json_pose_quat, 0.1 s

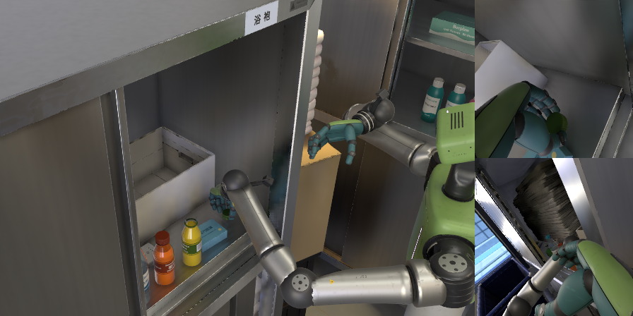R 380 35 1391, 0 92 -39, 99 4 11, 77, tips 15 1 124, 21 93 125, 4 93 125, -12 94 122, -28 95 107. L 659 14 1096, -1 0 -100, -55 83 1, 29, tips 15 -24 124, 21 -67 125, 4 -68 125, -12 -62 121, -28 -64 109. Camera 312 1168 2151, 22 -79 -58, -95 -30 3
{"right": {"position": [0.380, 0.035, 1.391], "rotation": [0.367, -0.555, -0.622, -0.414], "gripper": 0.077, "thumb": [0.015, 0.001, 0.124], "index": [0.021, 0.093, 0.125], "middle": [0.004, 0.093, 0.125], "ring": [-0.012, 0.094, 0.122], "little": [-0.028, 0.095, 0.107]}, "left": {"position": [0.659, 0.014, 1.096], "rotation": [0.003, 0.288, -0.958, -0.002], "gripper": 0.029, "thumb": [0.015, -0.024, 0.124], "index": [0.021, -0.067, 0.125], "middle": [0.004, -0.068, 0.125], "ring": [-0.012, -0.062, 0.121], "little": [-0.028, -0.064, 0.109]}}

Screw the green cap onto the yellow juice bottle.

{"right": {"position": [0.393, 0.064, 1.358], "rotation": [0.382, -0.578, -0.586, -0.420], "gripper": 0.078, "thumb": [0.015, 0.000, 0.124], "middle": [0.004, 0.094, 0.125], "ring": [-0.013, 0.095, 0.122], "little": [-0.028, 0.095, 0.106]}, "left": {"position": [0.688, 0.034, 1.134], "rotation": [0.003, 0.386, -0.922, -0.002], "gripper": 0.014, "thumb": [0.017, -0.039, 0.120], "index": [0.020, -0.058, 0.123], "middle": [0.004, -0.064, 0.124]}}
